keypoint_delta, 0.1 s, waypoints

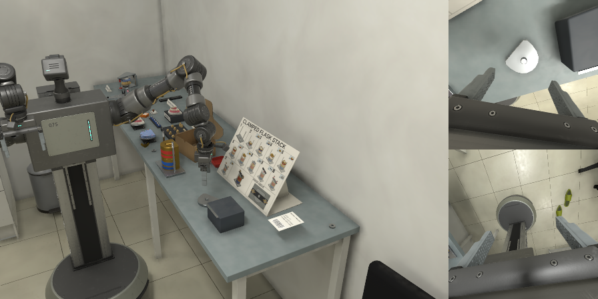R -726 689 1323, 0 100 0, -89 0 -45, 110. L -82 907 1494, 0 100 0, -10 0 -100, 95. Base. Camera 1039, 0 46 89, 100 1 0

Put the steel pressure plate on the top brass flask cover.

R500500500 L500542499454499514547500485 B500500500
